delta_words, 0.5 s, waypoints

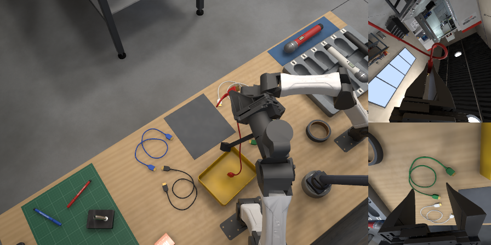R 292 1140 526, 9 100 2, -82 8 -57, 75. L 100 731 428, -26 -4 96, -64 -75 -20, 9. Camera 2045, -4 90 43, 100 4 0

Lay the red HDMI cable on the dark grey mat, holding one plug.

L left 72 up 57 away 70 tipaway 10 ccw 8 tipleft 4 close 9
